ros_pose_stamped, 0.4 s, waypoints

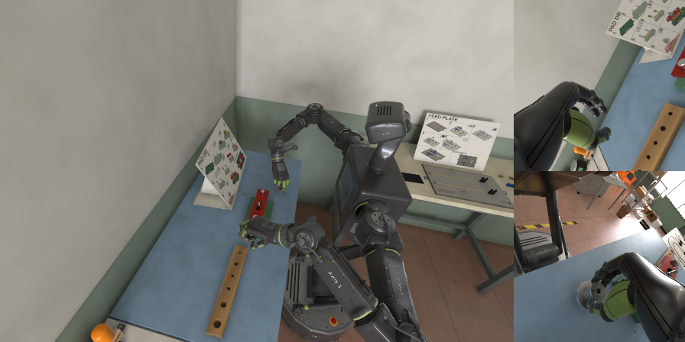R 343 -165 907, 0 0 -100, -46 89 0, 23, tips 15 25 124, 25 64 126, 6 63 125, -10 40 61, -21 40 55. L 422 309 1103, 43 10 -90, -79 52 -32, 24, tips 15 -27 124, 24 -66 125, 6 -67 125, -10 -41 66, -21 -39 60. Base. Camera 363 718 1758, 10 -75 -66, -98 -18 6
right_pose: {position: {x: 0.3428, y: -0.1652, z: 0.9065}, orientation: {x: 0.239, y: -0.971, z: 0.001, w: 0.001}}
right_gripper: {position: 0.0234}
right_thumb: {thumb_x: 0.0150, thumb_y: 0.0250, thumb_z: 0.1244}
right_index: {index_x: 0.0246, index_y: 0.0639, index_z: 0.1256}
right_middle: {middle_x: 0.0062, middle_y: 0.0630, middle_z: 0.1253}
right_ring: {ring_x: -0.0096, ring_y: 0.0400, ring_z: 0.0608}
right_little: {little_x: -0.0208, little_y: 0.0403, little_z: 0.0550}
left_pose: {position: {x: 0.4222, y: 0.3087, z: 1.1027}, orientation: {x: -0.485, y: 0.845, z: -0.065, w: 0.217}}
left_gripper: {position: 0.0241}
left_thumb: {thumb_x: 0.0150, thumb_y: -0.0273, thumb_z: 0.1242}
left_index: {index_x: 0.0242, index_y: -0.0659, index_z: 0.1254}
left_middle: {middle_x: 0.0063, middle_y: -0.0668, middle_z: 0.1252}
left_ring: {ring_x: -0.0097, ring_y: -0.0405, ring_z: 0.0664}
left_little: {little_x: -0.0210, little_y: -0.0394, little_z: 0.0596}
base: {forward: 0.0000, left: 0.0000, turn_left: 0.000}

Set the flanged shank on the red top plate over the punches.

right_pose: {position: {x: 0.3450, y: -0.0959, z: 0.9654}, orientation: {x: 0.329, y: -0.944, z: 0.001, w: 0.000}}
right_gripper: {position: 0.0077}
right_thumb: {thumb_x: 0.0175, thumb_y: 0.0545, thumb_z: 0.1139}
right_index: {index_x: 0.0216, index_y: 0.0478, index_z: 0.1196}
right_middle: {middle_x: 0.0055, middle_y: 0.0496, middle_z: 0.1196}
right_ring: {ring_x: -0.0096, ring_y: 0.0410, ring_z: 0.0571}
right_little: {little_x: -0.0208, little_y: 0.0404, little_z: 0.0524}
left_pose: {position: {x: 0.4221, y: 0.3095, z: 1.1025}, orientation: {x: -0.485, y: 0.845, z: -0.065, w: 0.217}}
left_gripper: {position: 0.0240}
left_thumb: {thumb_x: 0.0150, thumb_y: -0.0270, thumb_z: 0.1242}
left_index: {index_x: 0.0242, index_y: -0.0664, index_z: 0.1255}
left_middle: {middle_x: 0.0063, middle_y: -0.0675, middle_z: 0.1253}
left_ring: {ring_x: -0.0098, ring_y: -0.0406, ring_z: 0.0656}
left_little: {little_x: -0.0207, little_y: -0.0394, little_z: 0.0598}
base: {forward: 0.0000, left: -0.0001, turn_left: 0.000}
